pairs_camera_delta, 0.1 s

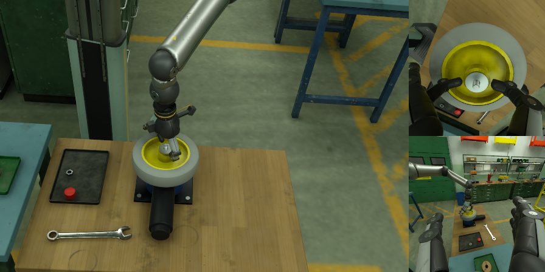R -658 -295 1035, 96 27 -6, -21 60 -77, 126, tips 0 -75 145, 23 74 147, 0 74 147, -23 74 147. L -111 37 1316, -4 67 74, 49 66 -57, 49, tips 0 34 130, 23 -100 131, 0 -33 132, -23 -100 131. Camera 1108, 9 -72 -69

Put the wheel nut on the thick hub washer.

R: position x=+0 y=+0 z=+0 | L: position x=+1 y=-6 z=-5 rotation rx=-0.9 ry=-0.3 rz=+0.2 grip=+2 thumb thumb_x=+0 thumb_y=+1 thumb_z=+1 index index_x=+0 index_y=-2 index_z=-2 middle middle_x=+0 middle_y=-1 middle_z=+0 ring ring_x=+0 ring_y=-1 ring_z=-1
